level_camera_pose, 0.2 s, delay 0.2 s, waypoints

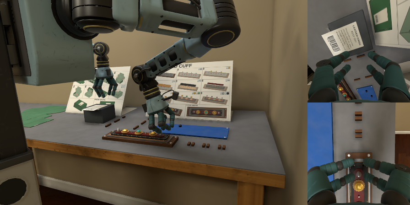R 32 253 695, 31 94 -13, -40 0 -92, 16, tips 19 -16 109, 19 16 109, -19 18 111, -19 -16 110. L -251 153 1034, 0 100 0, 69 0 73, 40, tips 19 28 131, 19 -28 131, -19 -28 131, -19 28 131. Base. Camera 293, -1 20 98, 100 6 0
R508563424531594487460500408016t500500500i500500500m500500500r500500500 L437538508500600500569500573040t500500500i500500500m500500500r500500500 B500500500

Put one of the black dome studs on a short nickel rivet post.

R509558431530595488460501408019t500499500i500501500m500500498r500499500 L437538508500600500569500572040 B500500499
